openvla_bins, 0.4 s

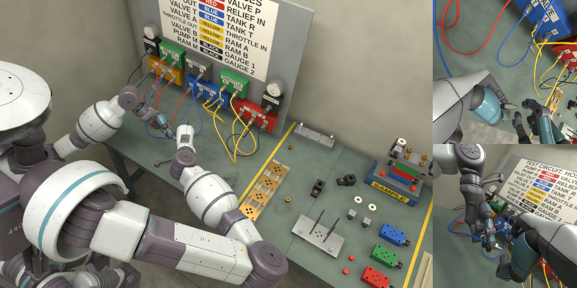R -124 -22 1422, 3 8 100, 7 -99 8, 19, tips 25 30 134, 25 85 135, 8 55 88. L -173 -24 1433, 67 73 -14, -7 -13 -99, 1, tips 21 -42 152, 24 -72 154, 9 -55 79. Base. Camera 2067, 2 -59 -80

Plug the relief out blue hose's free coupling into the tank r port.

180 133 83 121 138 146 39 128 129 128 128 128 128 128 128 130 128 127 127 128 126 125 0 128 128 128 128 128 128 128 128 128 128 128 128
